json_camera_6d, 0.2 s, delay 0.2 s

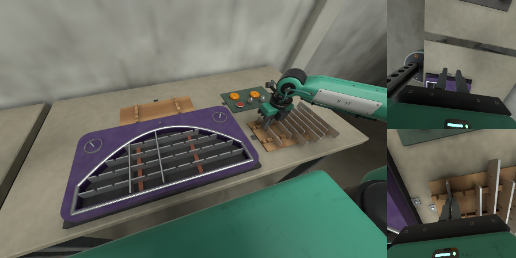R 311 -15 616, 0 64 77, 96 -23 19, 3. L -566 55 266, 0 64 77, -29 -74 61, 22. Base. Head -17 50. Camera 1347, 0 -64 -77
{"right": {"position": [0.311, -0.015, 0.616], "rotation": [-0.293, -0.737, 0.608, 0.956, -0.226, 0.187], "gripper": 0.003}, "left": {"position": [-0.566, 0.055, 0.266], "rotation": [-0.956, 0.225, -0.190, -0.294, -0.736, 0.610], "gripper": 0.022}, "base": [0.000, 0.000, 0.000], "head": [-0.296, 0.874]}

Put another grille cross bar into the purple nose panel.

{"right": {"position": [0.310, -0.024, 0.604], "rotation": [-0.294, -0.738, 0.607, 0.956, -0.226, 0.188], "gripper": 0.000}, "left": {"position": [-0.566, 0.055, 0.266], "rotation": [-0.956, 0.226, -0.189, -0.294, -0.736, 0.610], "gripper": 0.022}, "base": [0.000, 0.000, 0.000], "head": [-0.296, 0.874]}
